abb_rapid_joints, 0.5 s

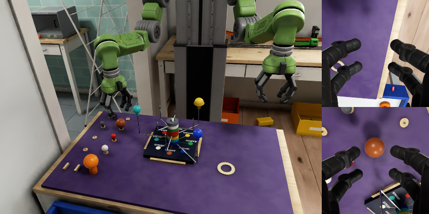R joints 10 -19 47 73 136 127 -21, 435 -257 892, -1 1 -100, -83 55 1, 39, tips 18 -27 146, 18 28 146, -18 28 146, -18 -27 147. L joints 18 -23 55 84 112 157 10, 407 303 984, 0 0 -100, -11 99 0, 38, tips 19 27 146, 18 -27 146, -18 -27 146, -18 27 146. Torso joints 826. Base. Camera 1203 155 1408, -82 -25 -52, -26 96 -6
T_ROB_R: MoveAbsJ [9.7,-19.5,47.4,73.0,135.5,126.6,-20.8], vmax, fine, tool0;
T_ROB_R: g_MoveTo 39.5;
T_ROB_R: Set_thumb [18.5,-27.4,146.1];
T_ROB_R: Set_index [18.4,28.1,146.4];
T_ROB_R: Set_middle [-18.4,27.7,146.5];
T_ROB_R: Set_ring [-18.4,-27.4,146.6];
T_ROB_L: MoveAbsJ [18.1,-23.4,55.1,84.5,112.0,157.2,10.1], vmax, fine, tool0;
T_ROB_L: g_MoveTo 38.5;
T_ROB_L: Set_thumb [18.6,27.2,146.3];
T_ROB_L: Set_index [18.4,-27.2,146.4];
T_ROB_L: Set_middle [-18.4,-27.1,146.1];
T_ROB_L: Set_ring [-18.4,27.4,146.4];
Set_torso [826.0];
Set_base [0.0,0.0,0.0];

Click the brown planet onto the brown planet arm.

T_ROB_R: MoveAbsJ [9.8,-18.7,44.7,73.0,137.4,122.8,-18.2], vmax, fine, tool0;
T_ROB_R: g_MoveTo 39.7;
T_ROB_R: Set_thumb [18.5,-27.6,146.1];
T_ROB_R: Set_index [18.4,28.4,146.5];
T_ROB_R: Set_middle [-18.4,27.4,146.2];
T_ROB_R: Set_ring [-18.4,-27.2,146.4];
T_ROB_L: g_MoveTo 38.1;
T_ROB_L: Set_thumb [18.6,26.7,146.2];
T_ROB_L: Set_index [18.4,-27.3,146.3];
T_ROB_L: Set_middle [-18.4,-26.4,146.0];
T_ROB_L: Set_ring [-18.4,26.7,146.3];
